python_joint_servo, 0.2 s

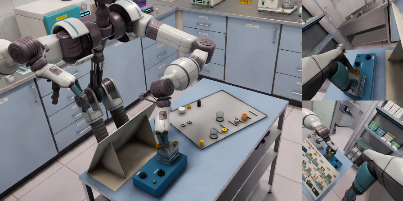R joints 106 106 -65 125 104 -71 1, 448 -499 464, -1 1 -100, 94 35 0, 119, tips 21 -14 152, 30 130 154, 6 130 155. L joints 91 19 -87 104 48 -63 45, 632 -201 156, 0 0 -100, -70 71 0, 13, tips 21 -35 153, 23 -82 155, 8 -54 90. Torso joints 511. Base. Camera 1390 -997 1075, -60 60 -53, 74 67 -8
right.servo_j([1.856, 1.849, -1.130, 2.179, 1.816, -1.247, 0.019])
right.gripper.move(0.119)
right.move_thumb(0.021, -0.014, 0.152)
right.move_index(0.030, 0.130, 0.154)
right.move_middle(0.006, 0.130, 0.155)
left.servo_j([1.586, 0.328, -1.521, 1.812, 0.837, -1.107, 0.785])
left.gripper.move(0.013)
left.move_thumb(0.021, -0.035, 0.153)
left.move_index(0.023, -0.082, 0.155)
left.move_middle(0.008, -0.054, 0.090)
torso.move(0.511)
base.move(0.000, 0.000, 0.000)

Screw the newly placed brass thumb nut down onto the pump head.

right.servo_j([1.855, 1.849, -1.132, 2.178, 1.817, -1.246, 0.017])
left.servo_j([1.583, 0.313, -1.522, 1.815, 0.826, -1.118, 0.800])
left.gripper.move(0.009)
left.move_thumb(0.021, -0.038, 0.153)
left.move_index(0.023, -0.078, 0.155)
left.move_middle(0.009, -0.054, 0.092)
